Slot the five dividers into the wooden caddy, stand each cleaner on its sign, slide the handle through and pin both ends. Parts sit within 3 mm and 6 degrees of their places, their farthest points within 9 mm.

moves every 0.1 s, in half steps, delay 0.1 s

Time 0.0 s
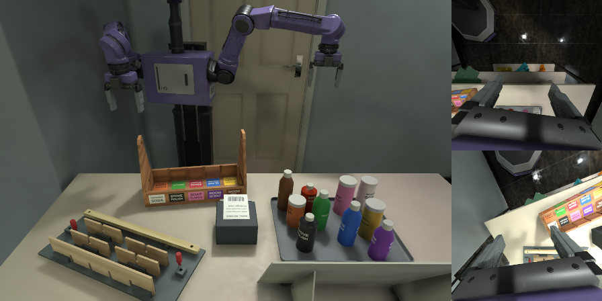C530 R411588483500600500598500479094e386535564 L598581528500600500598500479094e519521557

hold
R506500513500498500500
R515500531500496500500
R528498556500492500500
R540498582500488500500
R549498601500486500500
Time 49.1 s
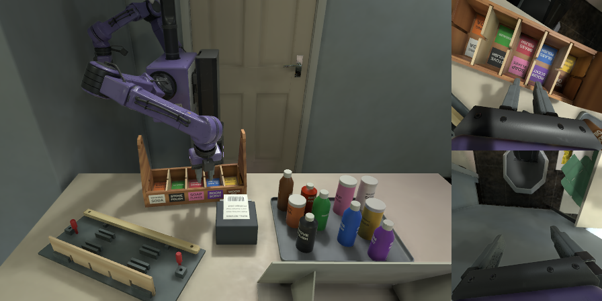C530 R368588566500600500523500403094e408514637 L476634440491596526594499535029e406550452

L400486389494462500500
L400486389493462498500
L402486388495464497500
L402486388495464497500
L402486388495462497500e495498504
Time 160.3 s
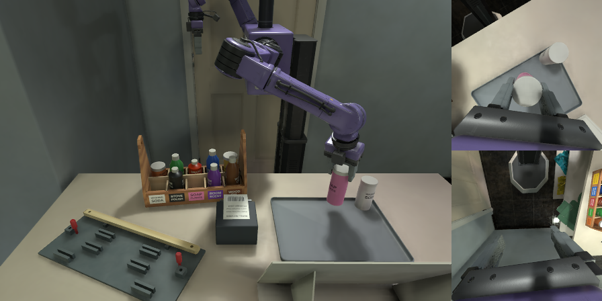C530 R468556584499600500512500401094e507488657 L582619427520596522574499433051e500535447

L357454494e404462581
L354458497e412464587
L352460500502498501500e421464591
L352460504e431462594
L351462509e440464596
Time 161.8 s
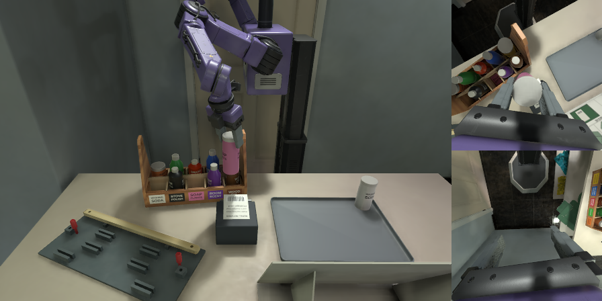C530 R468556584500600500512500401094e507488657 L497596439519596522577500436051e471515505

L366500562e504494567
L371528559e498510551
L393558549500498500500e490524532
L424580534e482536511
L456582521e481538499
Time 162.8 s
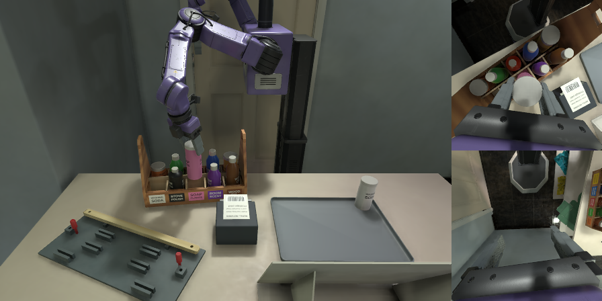C530 R468556584500600500512500401094e507488657 L471611451519596523577500437051e468522514

hold
hold
L500518500502500499500
L500538500
L500562500
L502574499e485544483
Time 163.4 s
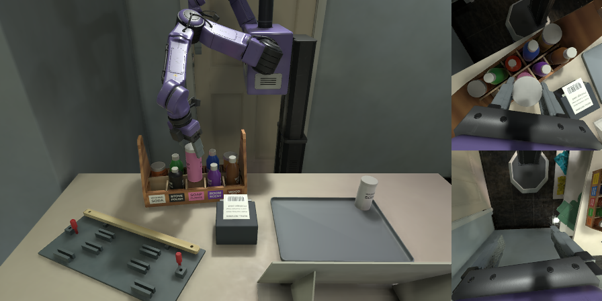C530 R468556584500600500512500401094e507488657 L471616451519595523577500437051e467524512

L500580500e484548482
L502574499e486548485
L500560500
L502544499
hold
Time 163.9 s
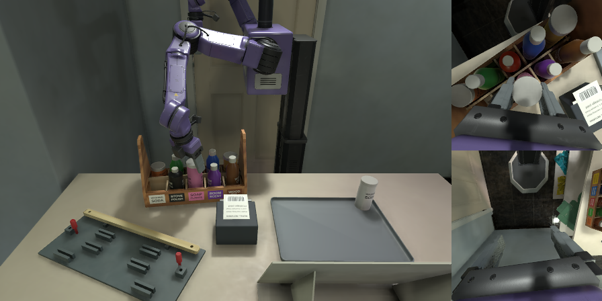C530 R468556584500600500512500401094e507488657 L471630451519595524577500437051e464532509

L500512500
hold
hold
L501500502500500500518
hold
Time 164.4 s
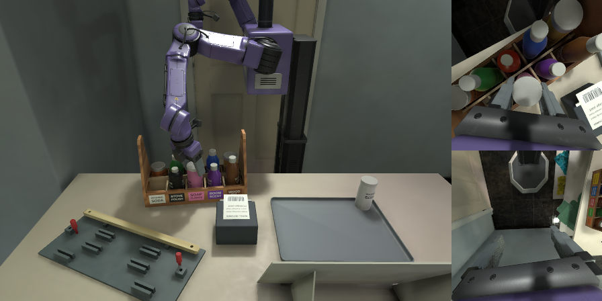C530 R468556584500600500512500401094e507488657 L471631451519595523577500437068e464533508

hold
L500500500
L500494500
L500470500
L504442499e509466516
L524416491e513456515
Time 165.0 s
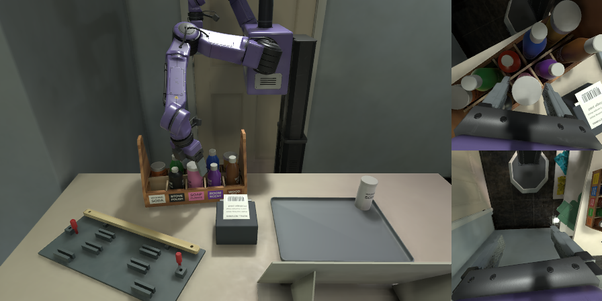C530 R468556584500600500512500401094e507488657 L471628451519595523577500437069e465531509

L553406481498498501500
L587418469499496502500
L613440460499494502500e511470472
L633466455499494502500e505488453
L640484452496494501500e504502439
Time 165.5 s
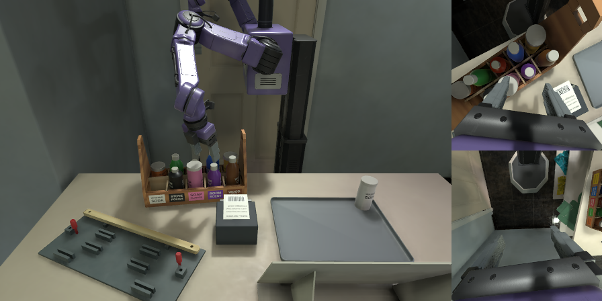C530 R468556584500600500512500401094e507488657 L488613445517596523579501439069e467523507

L642494452496494501500e503508429
L645500453496494501500e506512417
L646502457496494501500e511520407
L649504460496494501500e516524402
L650506466496492501500e523524398
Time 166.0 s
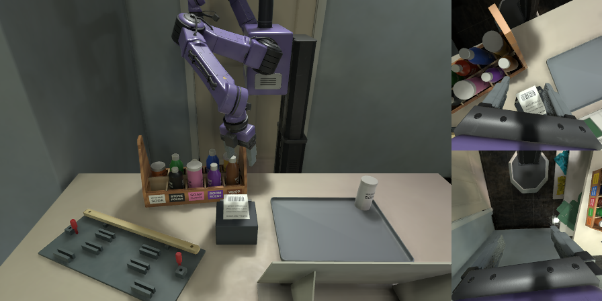C530 R468556584500600500512500401094e507488657 L516613436514597521581501442069e469525490

L652506470494492502500e532524393
L651506476494494502500e543524393
L654506480494494502500e551524392
L653506484496494501500e563526391
L654504486496494501500e574528392
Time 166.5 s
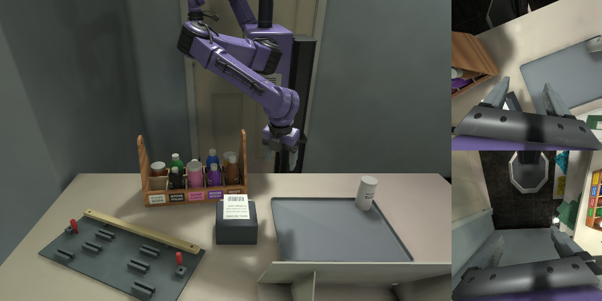C530 R468556584500600500512500401094e507488657 L546614431511598519584501446069e478530469

L653504490496494501500e583528396
L654504494494494502500e591528402
L655506496494494500500e603532407
L654506501494494500500e611534415
L654506502494494500500
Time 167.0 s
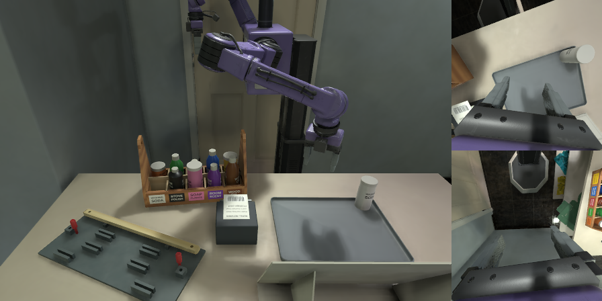C530 R468556584500600500512500401094e507488657 L576615430509598517586501450069e496535449

L655504504494492502500
L654506507
L650512508496494501500
L629524509496494501500
L604536508
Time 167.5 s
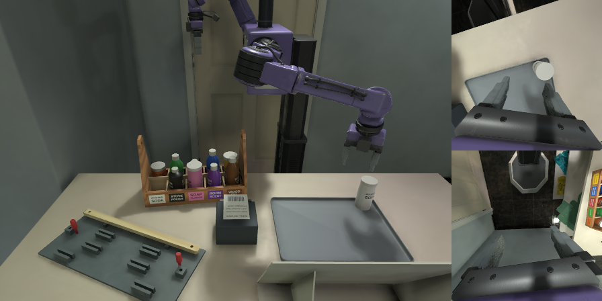C530 R468556584500600500512500401094e507488657 L605617432506599515589501454069e522543438

L568542504
L535540500
L512528499
hold
hold
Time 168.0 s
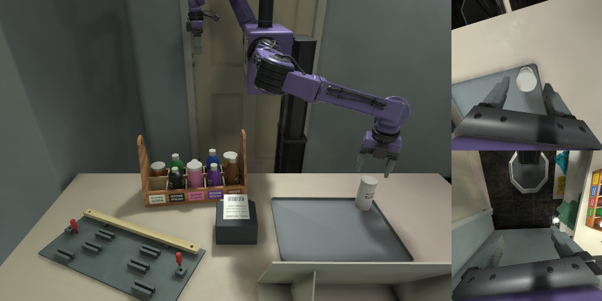C530 R468556584500600500512500401094e507488657 L614623433506599514589501455069e531546436

hold
L500502500
hold
L500504500
L500514500498500499500
L499530498
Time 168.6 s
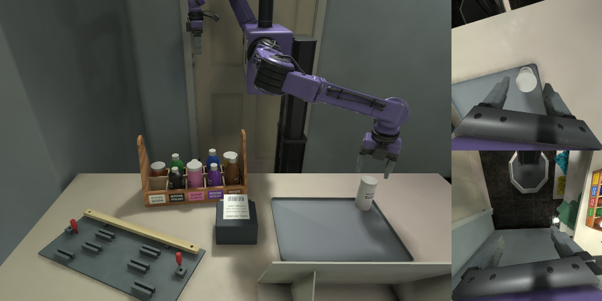C530 R468556584500600500512500401094e507488657 L614624432507599514589500455069e531546436

L499546498
L500556500
L500560500
L500556500
L500538500
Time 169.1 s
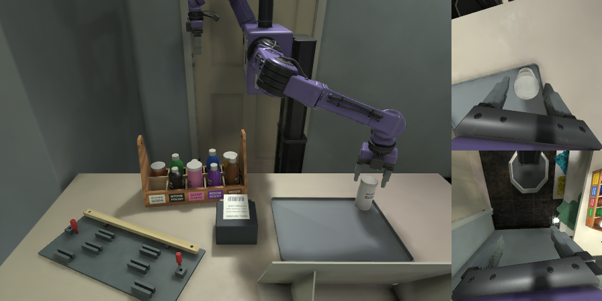C530 R468556584500600500512500401094e507488657 L614634432507599513589500455069e533548436

L500520500
hold
hold
hold
L500500500500500500460
L500500500500500500460
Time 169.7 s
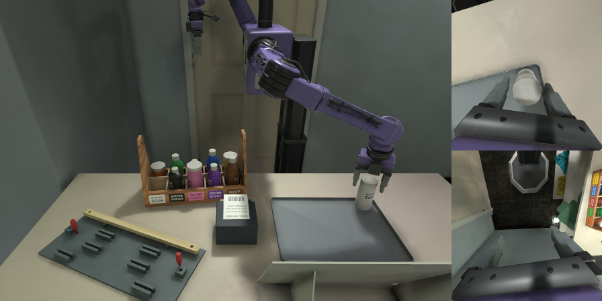C530 R468556584500600500512500401094e507488657 L614637432507599513589500455069e534549436

L500500500500500500460
L500500500500500500490
L500496500500500500490
L500474500500500500490
L496448499500498500500
L465432493500488500500
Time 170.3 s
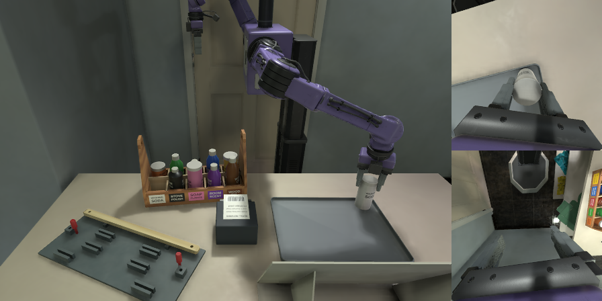C530 R468556584500600500512500401094e507488657 L614634432507599513589500455050e533548436

L429428485500476500500
L396438477500464500500
L374450471500458500500
L363460470500454500500
L358468469501452502500
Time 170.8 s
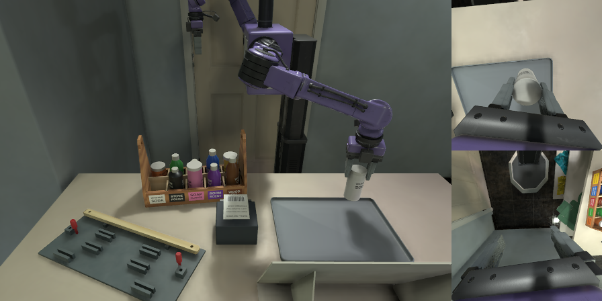C530 R468556584500600500512500401094e507488657 L595622428505599514597499475050e516540439

L356470470501452502500
L355472470502450501500
L353472473502450501500
L350474477501450502500
L351474481500450500500e423456567
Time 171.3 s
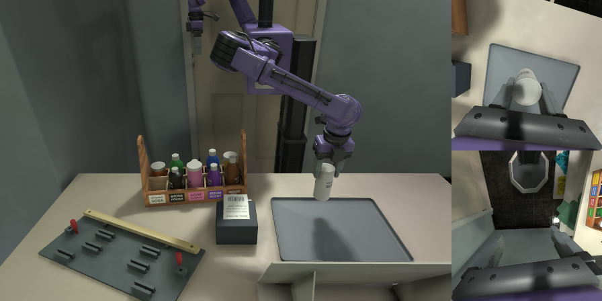C530 R468556584500600500512500401094e507488657 L567617421499599515600499509050e498530449

L351474486500450500500e429458572
L352472490500450500500e436460574
L351472496501448502500e441456579
L352472500501448502500e447458579
L354472506501448502500e454460581
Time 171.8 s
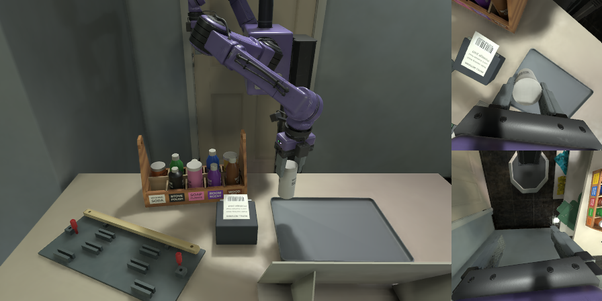C530 R468556584500600500512500401094e507488657 L537612419495599513591499542050e485522464

L353472510501450502500e458462587
L354472514501450502500e462464587
L353472518500450500500e467468590
L355472524500450500500e471470591
L356472528500450500500e476472594
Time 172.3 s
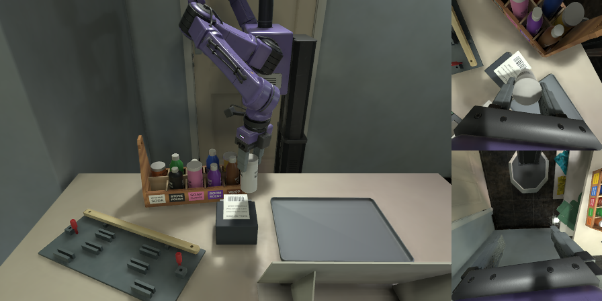C530 R468556584500600500512500401094e507488657 L509607422491599511571499571049e477516482

L358472534501450502500e482476592
L359472537501450502500e486480591
L360472541501450502500e489484593
L362472547501450502500e492486591
L363474551500450500500e496490588
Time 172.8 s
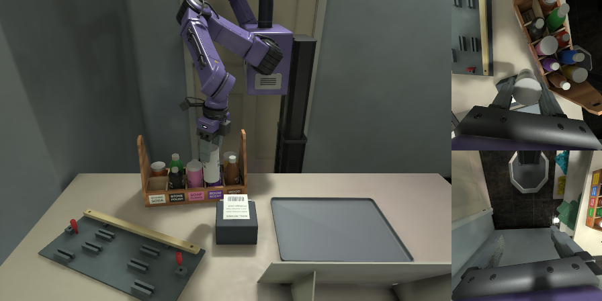C530 R468556584500600500512500401094e507488657 L480601429487599507543500590049e473512500

L364476555500450500500e499494585
L364480557500450500500e500500581
L367488560501452502500e498510573
L369502559501452502500e495518564
L376530555501454502500e489532549
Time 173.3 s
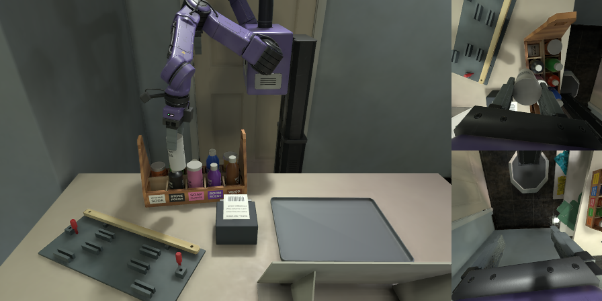C530 R468556584500600500512500401094e507488657 L454598440486599502511500599049e472513516

L389556550500460500500e483542534
L419578537500470500500e478550517
L448586523500480500500e478550504
L476576511e482540497
L491556505e488530493
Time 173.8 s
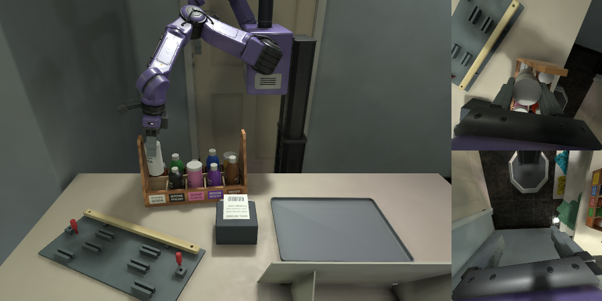C530 R468556584500600500512500401094e507488657 L438612447486599499491500600049e469522519

L499532502
hold
L502506499
hold
L502500499
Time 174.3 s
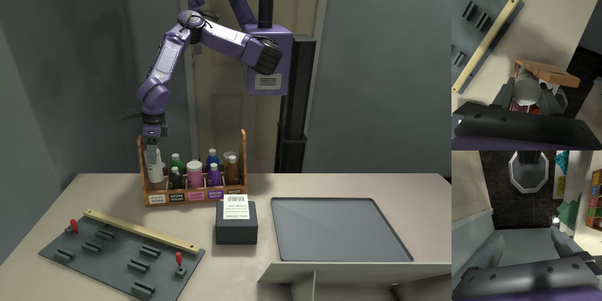C530 R468556584500600500512500401094e507488657 L437616447486599499490500599049e468524519

hold
L502500499501500502500
L502516499499500504500
L502536499
L502558501499500504500e487532491
L500574500
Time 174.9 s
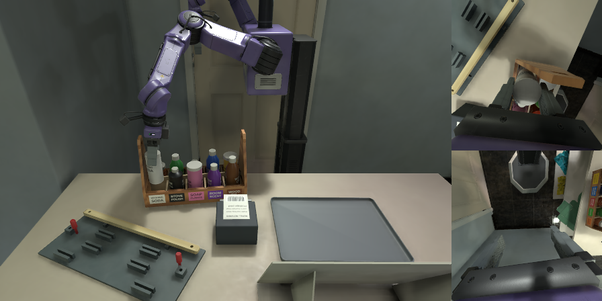C530 R468556584500600500512500401094e507488657 L438620447484599499490500599049e467526518

L500578500
L500574500
L502558499
L502542501
L501524502
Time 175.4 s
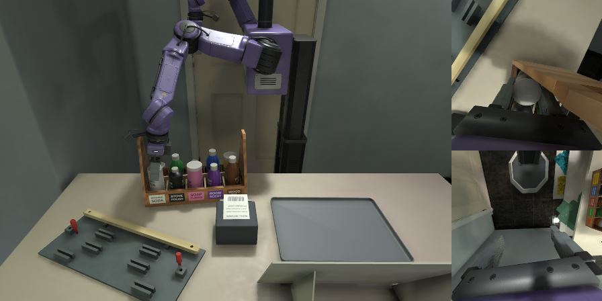C530 R468556584500600500512500401094e507488657 L437634447483599499490500600049e465533514

hold
hold
hold
L500500500500500500510
L502500499500500500507
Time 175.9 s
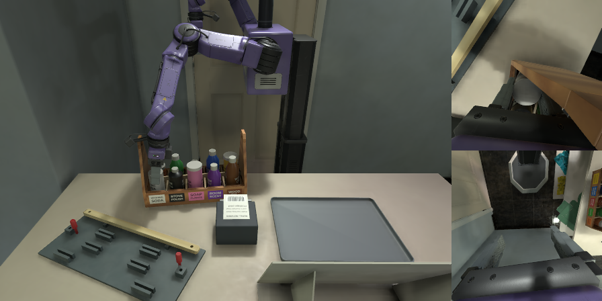C530 R468556584500600500512500401094e507488657 L437636447483599498490500600049e464534514

Le499506504
hold
L500494500
L500472500
L503446495
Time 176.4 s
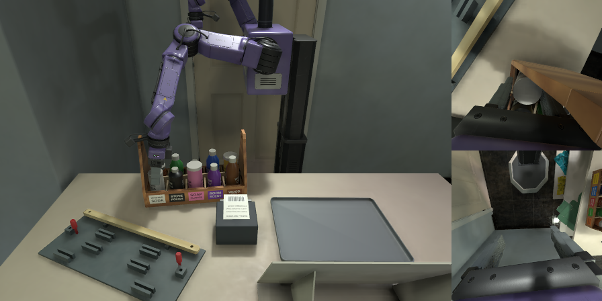C530 R468556584500600500512500401094e507488657 L438635447483599498490500600056e464534515

L515432473499496498500e509464495
L532432443501490496500e506472476
L550448411502484491500
L560466390501480489500
L567482377503478489500e501510406
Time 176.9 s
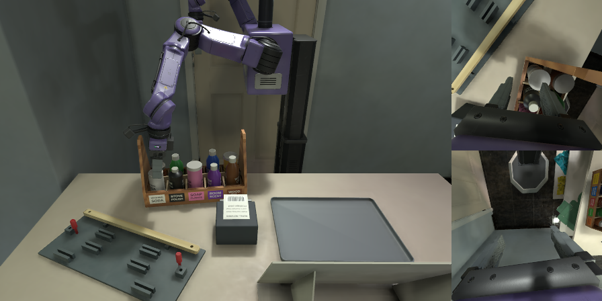C530 R468556584500600499512500401094e507488657 L443624438486599498485500599056e465529512

L571490374503478489500e505518399
L573494374503478489500e510524395
L573494376503478487500e516526394
L570492379501478489500e522526394
L567494384501480489500e528528399
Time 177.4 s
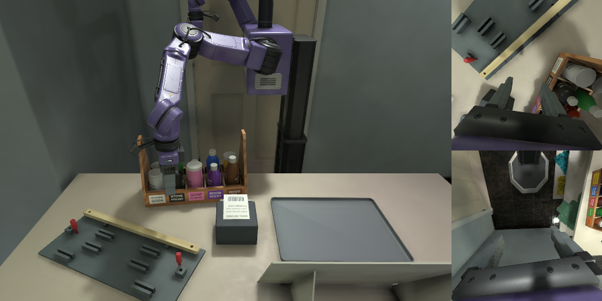C530 R468556584500600500512500401094e507488658 L458622411495600499469499595056e468533488

L559496398502482491500e531526410
L546496419502486493500e530522427
L531496448501490496500
hold
hold
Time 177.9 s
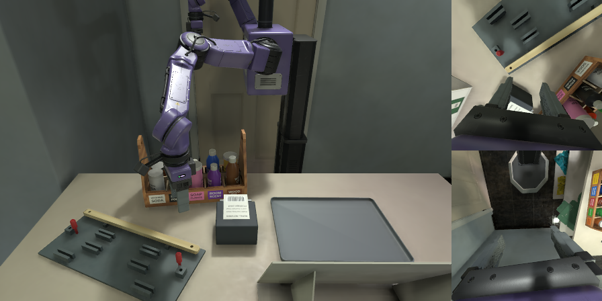C530 R468556584500600500512500401094e507488657 L467621395499600500460500592056e473537474

hold
hold
hold
B501500499
B508500491
B521500477
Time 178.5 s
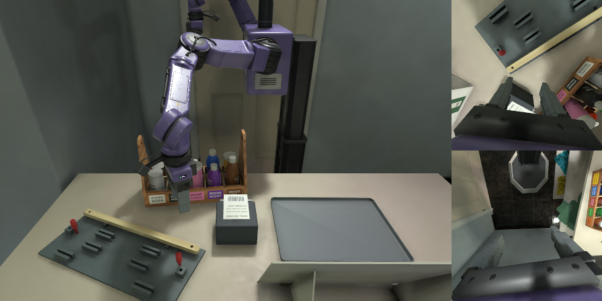C530 R468556584499600500511500401094e506488658 L466621395499600500460500592056e471537474

L493500504 B536499460
R485504506 L485502506 B548498446
B556497437
L490500507 B559496434
B558496436
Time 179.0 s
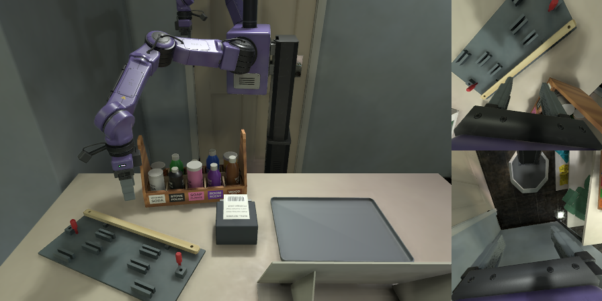C530 R448556601500600500494500400094e500488668 L413622416500600500477500597056e429537496

B552497443
B543498454
L507498496 B530499467
B515499484
R509498493 L510498491 B509500501
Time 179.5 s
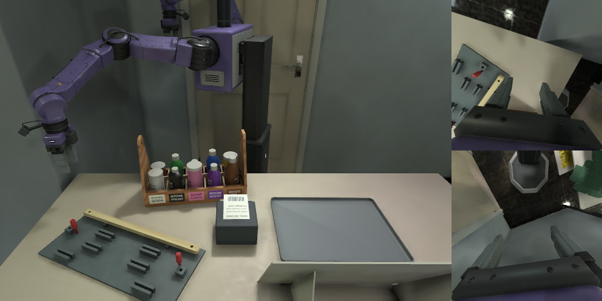C530 R432556623500600499476499403094e495488678 L365621447500600500494500600056e399537518

B516500518
R505498495 B530500533
L494504500 B544501547
B554502558
R484504500 L492506500 B560503564
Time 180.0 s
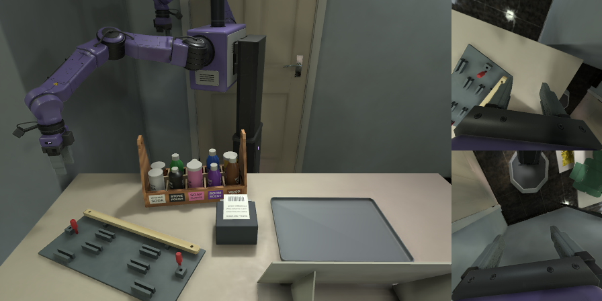C530 R421555619499600500484500401094e477488680 L368620438499600500486500599056e394537513

R496500495 L501504496 B560503564
B556503560
B548502552
B537502539
L499496504 B523501525
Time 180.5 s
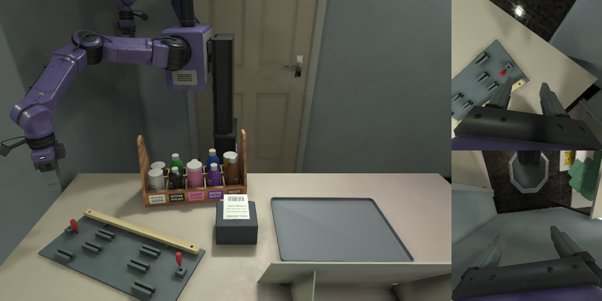C530 R381556606500600500507500400094e421488677 L372622417500600500464500593056e381537495

R507498504
L503494503
hold
hold
hold
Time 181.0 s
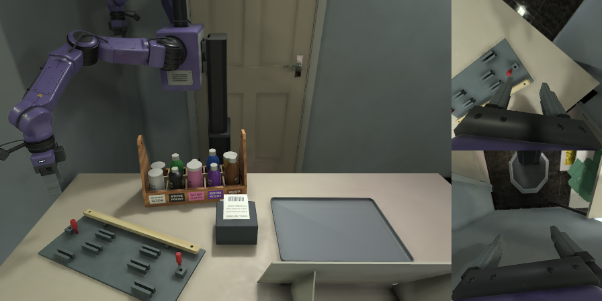C530 R378556604499600500510500401094e417488677 L374621415499600500461500592056e381536494

L494504500
hold
hold
hold
hold
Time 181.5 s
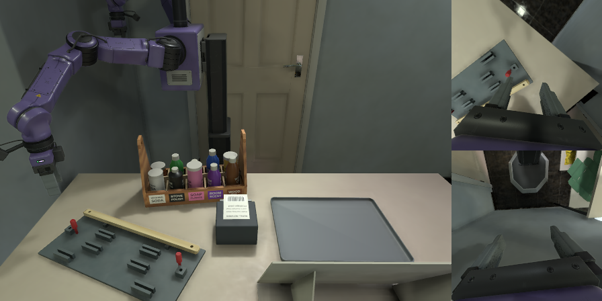C530 R377556604500600500510500401094e417488677 L373621416500600500461500592056e380536494

hold
L517506495500508500483
L543512490500518500500
L573518486500528500500
L594524480500538500500e513510473
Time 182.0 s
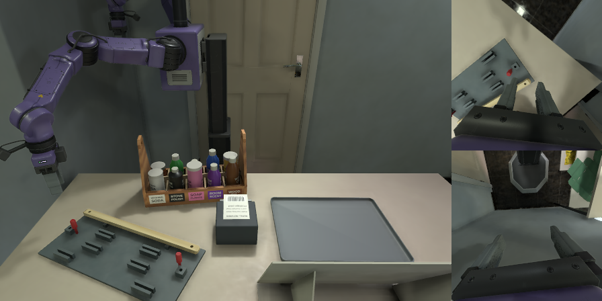C530 R377556604500600500510500401094e417488677 L377622415500600500466500594039e381536492

L608528478500544500500e517514466
L616532476500546500500e521518463
L620532475500548500500
L622532474499548498500
L622530474499550498500e534522451
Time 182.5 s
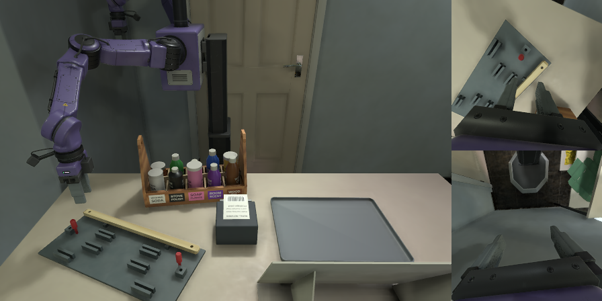C530 R377556604500600500510500401094e417488677 L398628410499600500495500600039e386539485

L622532474500550500500e538522452
L622534474500550500500e545528446
L618538475498548501500e549530445
L602546480498542501500e545532454
L581552484498534501500e543534459
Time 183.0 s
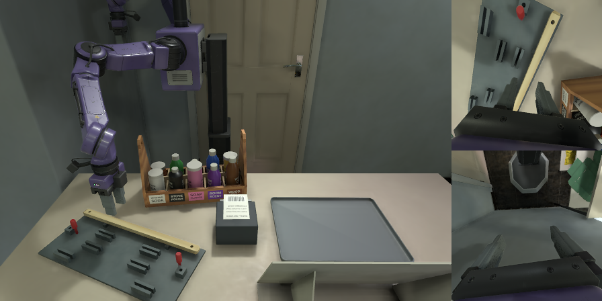C530 R377556604500600500510500401094e417488677 L422635405500600500528500596039e394545474

L551552490e530532473
L528542494
L510528499499504498500
hold
hold
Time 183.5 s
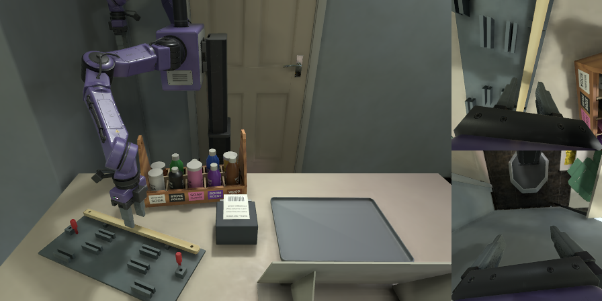C530 R377556604500600500510500401094e417488677 L431644404500600500540500592039e399549471

L500502500500500500500
hold
L500500500
L500502500
L496512499
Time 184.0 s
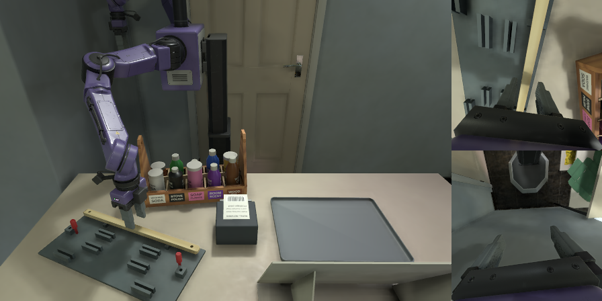C530 R377556604500600500510500401094e417488677 L431644404500600500540500592039e399550470

L496524499
L496536499
L498544499
L500546500
L498542501
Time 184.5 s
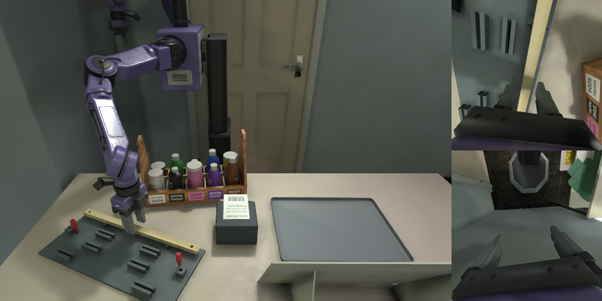C530 R377556604500600500510500401094e417488677 L430651403500600500540500592039e401553469

L500530500
hold
hold
hold
hold
L500500500500500500461
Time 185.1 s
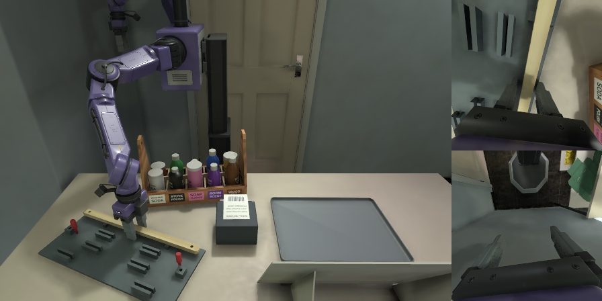C530 R377556604500600500510500401094e417488677 L430655403500600500540500592039e402555469

hold
hold
hold
L501494502
L501474502e490488507
L501446504e480476512
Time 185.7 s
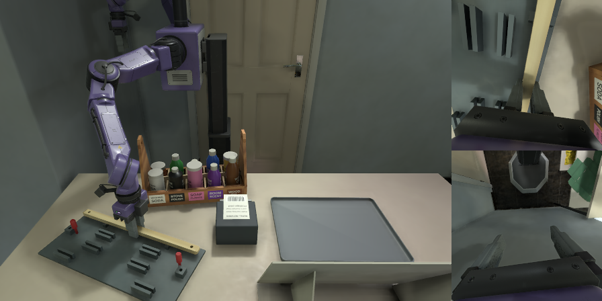C530 R377556604500600500510500401094e417488677 L430655403500600500540500592020e402554469

L505412511500498500500
L513390523501494502500
L521378544501488502500
L532378562503482503500e463424539
L541384580503478503500
